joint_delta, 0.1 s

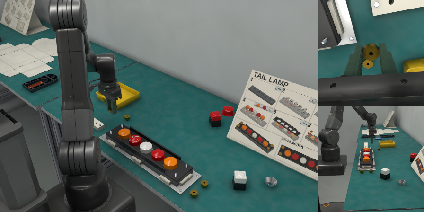R joints -47 32 101 0 48 -128, 393 258 81, -1 0 -100, 10 99 -1, 25. Torso joints 410. Base. Camera -335 -735 902, 60 58 -55, 69 -73 -2

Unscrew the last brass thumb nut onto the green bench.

R502549492502454620475 B500500500
